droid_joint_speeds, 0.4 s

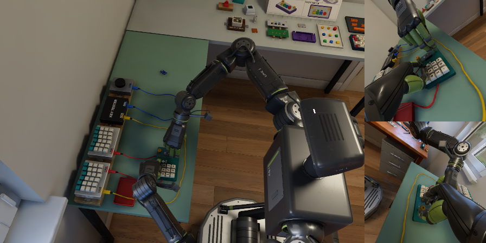R joints 102 59 -118 110 120 -39 -46, 420 -172 56, -1 6 -100, 23 97 6, 21, tips 14 28 124, 23 65 125, 6 65 125, -10 40 66, -21 40 59. L joints 51 8 -47 76 69 -75 -41, 498 -70 13, 0 -10 -99, -7 99 -10, 0, tips 33 -78 94, 29 -110 121, 6 -40 64, -10 -38 59, -22 -38 55. Torso joints 403. Base. Camera 380 390 1140, 3 -55 -84, -99 -12 4

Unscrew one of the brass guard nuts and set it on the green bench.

[0.23, 0.07, -0.33, 0.45, -1.63, 0.40, 2.32, 0.78, 0.000, 0.000, 0.000, 0.000, 0.000, 0.000, 0.000, 0.000, 0.000, 0.000, 0.000, 0.000, -0.001, -0.003, 0.002, -0.01, 0.00, -0.01, -0.02, -0.01, 0.02, -0.02, 1.00, 0.000, 0.000, 0.000, 0.000, 0.000, 0.000, 0.000, 0.000, 0.000, 0.000, 0.000, 0.000, 0.000, 0.000, 0.000, 0.010, 0.000, 0.000, 0.000]
